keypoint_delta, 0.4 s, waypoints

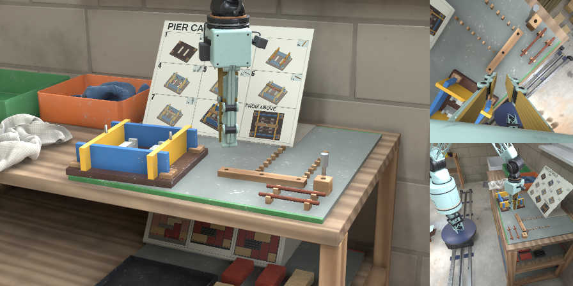R 20 472 1410, -2 100 0, 15 0 -99, 28. Base. Camera 603, -1 33 94, 100 2 0

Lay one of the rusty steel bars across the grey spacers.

R599521443527501497484500500 B500500500
